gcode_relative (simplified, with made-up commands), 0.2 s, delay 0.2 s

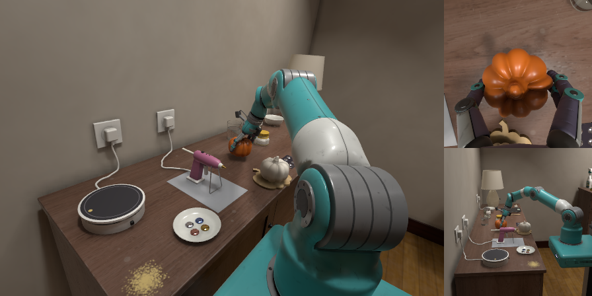R 486 -421 56, 37 -4 -93, -8 -100 1, 88, tips 0 -53 123, 10 50 123, -10 49 124. Camera 48 284 400, 55 -73 -40, -78 -63 7

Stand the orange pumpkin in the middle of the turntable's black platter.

G91 G1 X-1.0 Y3.9 Z13.9 A-0.2 B0.1 C0.7 S73.5
